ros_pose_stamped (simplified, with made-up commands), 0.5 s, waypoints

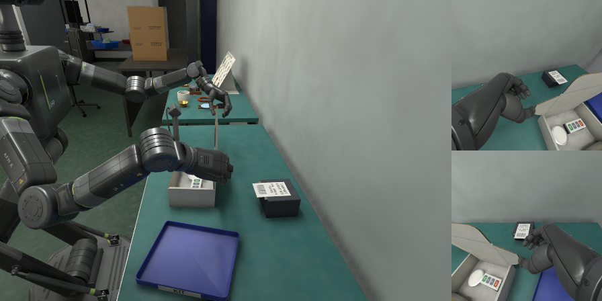R 564 -372 227, 15 69 -71, 98 -22 0, 26, tips 15 27 124, 21 67 125, 4 68 125, -13 68 122, -28 70 109. L 653 31 229, -15 -69 -71, -98 22 0, 26, tips 15 -26 124, 21 -67 125, 4 -67 125, -12 -68 122, -27 -70 109. Base. Camera 464 -977 616, 19 86 -48, 98 -20 3
right_pose: {position: {x: 0.5642, y: -0.3715, z: 0.2271}, orientation: {x: -0.722, y: -0.577, z: -0.296, w: 0.239}}
right_gripper: {position: 0.0257}
right_thumb: {thumb_x: 0.0154, thumb_y: 0.0266, thumb_z: 0.1239}
right_index: {index_x: 0.0211, index_y: 0.0671, index_z: 0.1251}
right_middle: {middle_x: 0.0036, middle_y: 0.0675, middle_z: 0.1251}
right_ring: {ring_x: -0.0127, ring_y: 0.0681, ring_z: 0.1217}
right_little: {little_x: -0.0279, little_y: 0.0700, little_z: 0.1089}
left_pose: {position: {x: 0.6529, y: 0.0312, z: 0.2288}, orientation: {x: 0.579, y: -0.721, z: 0.239, w: 0.296}}
left_gripper: {position: 0.0260}
left_thumb: {thumb_x: 0.0152, thumb_y: -0.0262, thumb_z: 0.1244}
left_index: {index_x: 0.0209, index_y: -0.0670, index_z: 0.1254}
left_middle: {middle_x: 0.0041, middle_y: -0.0673, middle_z: 0.1254}
left_ring: {ring_x: -0.0124, ring_y: -0.0675, ring_z: 0.1216}
left_little: {little_x: -0.0275, little_y: -0.0703, little_z: 0.1093}
base: {forward: 0.0000, left: 0.0000, turn_left: 0.000}

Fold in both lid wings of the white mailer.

right_pose: {position: {x: 0.5714, y: -0.3362, z: 0.1911}, orientation: {x: -0.722, y: -0.577, z: -0.296, w: 0.240}}
right_gripper: {position: 0.0156}
right_thumb: {thumb_x: 0.0155, thumb_y: 0.0320, thumb_z: 0.1238}
right_index: {index_x: 0.0211, index_y: 0.0617, index_z: 0.1251}
right_middle: {middle_x: 0.0037, middle_y: 0.0613, middle_z: 0.1251}
right_ring: {ring_x: -0.0127, ring_y: 0.0627, ring_z: 0.1217}
right_little: {little_x: -0.0270, little_y: 0.0640, little_z: 0.1089}
left_pose: {position: {x: 0.6457, y: -0.0041, z: 0.1928}, orientation: {x: 0.579, y: -0.722, z: 0.239, w: 0.296}}
left_gripper: {position: 0.0167}
left_thumb: {thumb_x: 0.0153, thumb_y: -0.0346, thumb_z: 0.1230}
left_index: {index_x: 0.0209, index_y: -0.0617, index_z: 0.1248}
left_middle: {middle_x: 0.0042, middle_y: -0.0636, middle_z: 0.1248}
left_ring: {ring_x: -0.0124, ring_y: -0.0615, ring_z: 0.1217}
left_little: {little_x: -0.0276, little_y: -0.0642, little_z: 0.1093}
base: {forward: -0.0008, left: 0.0003, turn_left: 0.000}
